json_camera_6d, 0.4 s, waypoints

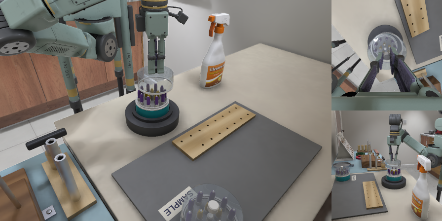R -30 -128 607, -2 81 59, 22 58 -79, 16. Base. Camera 456, 2 -80 -60
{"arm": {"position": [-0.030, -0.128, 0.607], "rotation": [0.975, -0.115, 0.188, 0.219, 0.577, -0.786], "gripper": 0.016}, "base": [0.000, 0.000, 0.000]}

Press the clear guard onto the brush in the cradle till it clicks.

{"arm": {"position": [-0.041, -0.121, 0.614], "rotation": [0.960, -0.149, 0.236, 0.278, 0.576, -0.768], "gripper": 0.000}, "base": [-0.001, 0.000, 0.000]}
